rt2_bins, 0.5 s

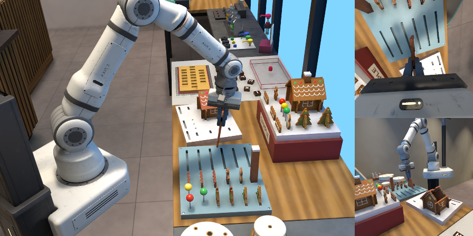R 513 -224 129, -5 9 -99, -48 87 11, 6. Base. Camera -429 -853 874, 63 56 -54, 64 -77 -6

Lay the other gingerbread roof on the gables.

0 167 166 155 159 144 68 255 128 128 128
